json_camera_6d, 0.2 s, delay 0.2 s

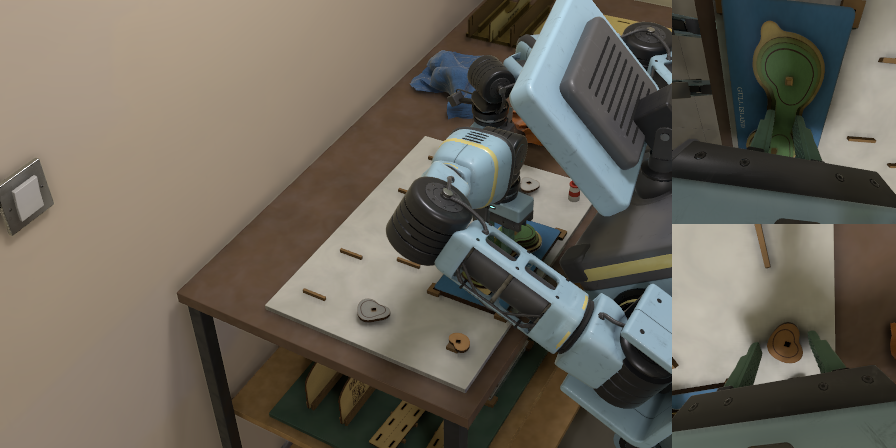R 304 -109 1936, 8 77 64, 52 -57 63, 65. L 288 39 1735, 8 77 63, -75 -37 55, 26. Base. Camera 2027, -8 -77 -64
{"right": {"position": [0.304, -0.109, 1.936], "rotation": [-0.849, -0.285, 0.445, 0.523, -0.574, 0.630], "gripper": 0.065}, "left": {"position": [0.288, 0.039, 1.735], "rotation": [-0.654, 0.522, -0.547, -0.752, -0.370, 0.546], "gripper": 0.026}, "base": [0.000, 0.000, 0.000]}

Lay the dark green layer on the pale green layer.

{"right": {"position": [0.304, -0.109, 1.936], "rotation": [-0.849, -0.285, 0.445, 0.523, -0.574, 0.630], "gripper": 0.065}, "left": {"position": [0.289, 0.041, 1.737], "rotation": [-0.653, 0.523, -0.548, -0.753, -0.370, 0.544], "gripper": 0.001}, "base": [0.000, 0.000, 0.000]}
